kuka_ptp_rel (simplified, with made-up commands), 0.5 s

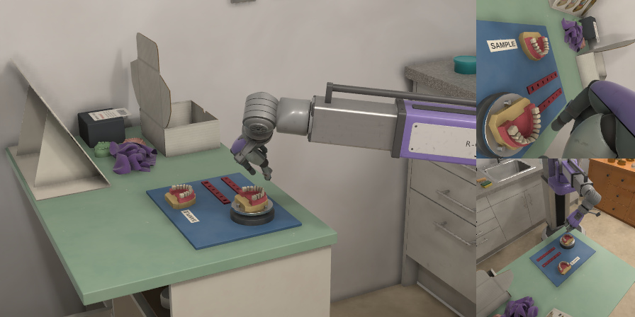R joints 15 96 144 -43 -85 32, 636 -291 124, -43 -24 -87, 54 -84 -4, 16, tips 14 23 122, 15 72 123, 6 36 87, -8 31 78, -18 32 70. Torso joints 599. Base. Camera 889 1336 812, -12 -92 -37, -99 14 -2

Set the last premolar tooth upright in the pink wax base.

PTP_REL {A1 -1.67, A2 1.41, A3 23.1, A4 -0.21, A5 -2.16, A6 0.26}
GRIP(16.3)
